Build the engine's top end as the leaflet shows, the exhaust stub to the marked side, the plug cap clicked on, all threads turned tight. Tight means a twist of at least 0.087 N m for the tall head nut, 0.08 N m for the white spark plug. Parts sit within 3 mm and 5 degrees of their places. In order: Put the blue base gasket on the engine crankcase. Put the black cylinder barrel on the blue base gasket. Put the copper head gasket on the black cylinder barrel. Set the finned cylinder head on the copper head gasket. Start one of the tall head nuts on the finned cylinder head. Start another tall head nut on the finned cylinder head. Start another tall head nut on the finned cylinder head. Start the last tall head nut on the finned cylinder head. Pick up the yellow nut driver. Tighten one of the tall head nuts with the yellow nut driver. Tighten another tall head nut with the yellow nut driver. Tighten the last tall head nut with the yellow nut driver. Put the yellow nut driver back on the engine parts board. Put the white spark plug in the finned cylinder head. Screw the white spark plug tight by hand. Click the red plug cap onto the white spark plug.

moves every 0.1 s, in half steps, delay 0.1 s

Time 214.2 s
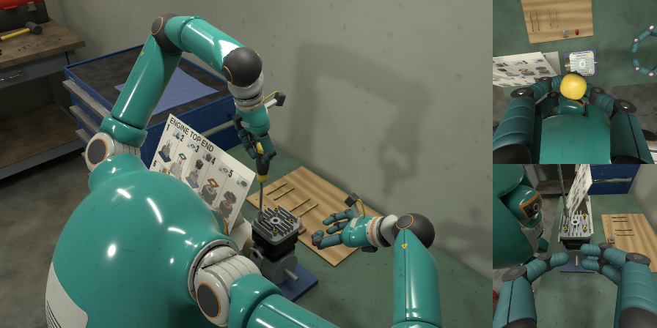C537 R544685427442556559571500570015t500483629i512516630m488516631e553662322 L508652449516598515551505414019t500519645i512477647m488488644e457601502

hold
hold
L500502500500504500500
L498502499502512501500
L498502499502516501500
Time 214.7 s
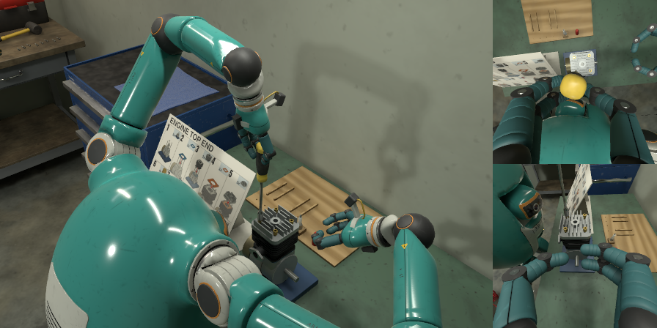C537 R544685427442556559571500570015t500483629i512516630m488516631e553662322 L508652449516598515550505414019t500519645i512477647m488488644e456601503

L500502500500518500500
L499502502500520500500
L499502502500520500500
L499502502500518500500
